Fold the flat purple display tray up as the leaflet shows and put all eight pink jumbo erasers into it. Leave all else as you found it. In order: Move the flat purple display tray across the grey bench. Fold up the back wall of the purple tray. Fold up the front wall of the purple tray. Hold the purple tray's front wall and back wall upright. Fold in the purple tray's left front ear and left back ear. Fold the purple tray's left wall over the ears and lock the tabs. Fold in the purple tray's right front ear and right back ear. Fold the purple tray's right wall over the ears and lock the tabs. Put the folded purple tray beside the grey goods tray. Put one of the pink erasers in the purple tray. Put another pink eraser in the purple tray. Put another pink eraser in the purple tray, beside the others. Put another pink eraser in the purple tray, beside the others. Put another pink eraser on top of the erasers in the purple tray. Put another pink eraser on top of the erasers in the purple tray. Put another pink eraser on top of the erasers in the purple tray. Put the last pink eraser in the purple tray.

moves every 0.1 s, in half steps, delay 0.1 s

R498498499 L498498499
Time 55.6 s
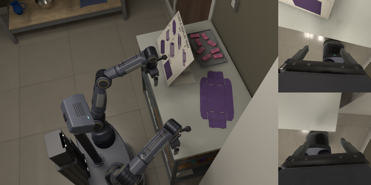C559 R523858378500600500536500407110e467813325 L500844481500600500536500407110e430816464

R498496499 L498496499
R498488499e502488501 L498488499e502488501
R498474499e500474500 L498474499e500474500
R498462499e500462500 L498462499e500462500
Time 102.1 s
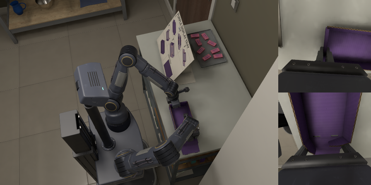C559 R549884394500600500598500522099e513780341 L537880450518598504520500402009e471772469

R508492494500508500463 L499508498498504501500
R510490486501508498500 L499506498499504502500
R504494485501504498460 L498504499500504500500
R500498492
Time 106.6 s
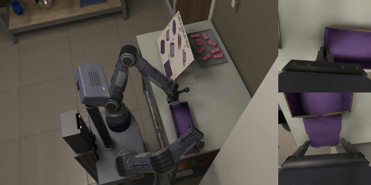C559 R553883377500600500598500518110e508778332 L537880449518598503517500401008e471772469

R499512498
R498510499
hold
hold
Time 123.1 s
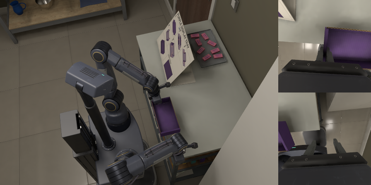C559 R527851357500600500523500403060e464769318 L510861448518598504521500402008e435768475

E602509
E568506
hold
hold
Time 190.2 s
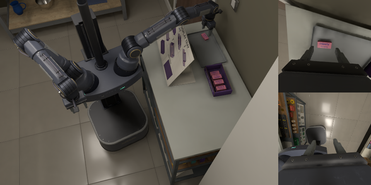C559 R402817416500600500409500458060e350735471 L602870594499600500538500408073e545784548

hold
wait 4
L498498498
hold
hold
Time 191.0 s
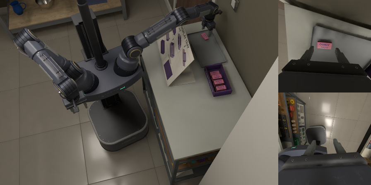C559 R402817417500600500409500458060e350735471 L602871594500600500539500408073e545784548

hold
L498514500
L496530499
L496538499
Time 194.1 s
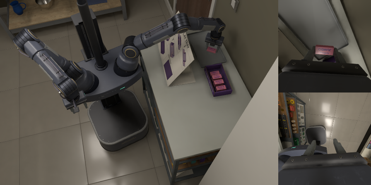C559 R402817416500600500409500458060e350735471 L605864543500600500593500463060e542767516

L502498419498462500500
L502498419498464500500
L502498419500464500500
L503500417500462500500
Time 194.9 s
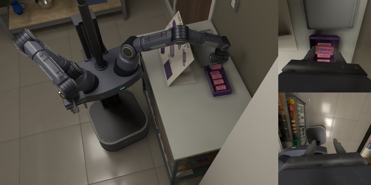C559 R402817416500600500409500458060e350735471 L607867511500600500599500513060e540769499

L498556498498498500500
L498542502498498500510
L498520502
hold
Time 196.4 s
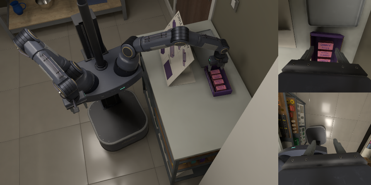C559 R402817416500600500409500458060e350735471 L604864509501600500599499516079e537766498

L459410493
L469434494
L478456496
L488478500
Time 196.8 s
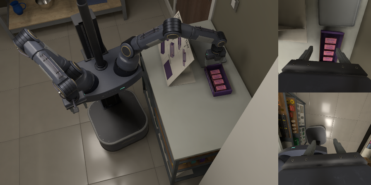C559 R402817416500600500409500458060e350735471 L598849508501600500599499516079e528755499

L494490501
hold
hold
hold
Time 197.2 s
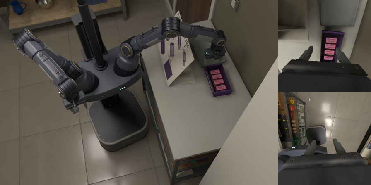C559 R402817416500600500409500458060e350735471 L597848508501600500599499516079e527754499

hold
hold
hold
hold
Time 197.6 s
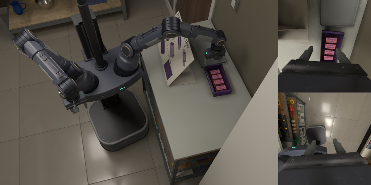C559 R402817416500600500409500458060e350735471 L597848508500600500599500516079e527754499

hold
hold
hold
hold
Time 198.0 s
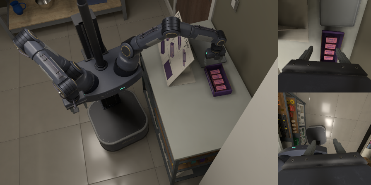C559 R402817416500600500409500458060e350735471 L597848508500600500599500516079e527754499

done
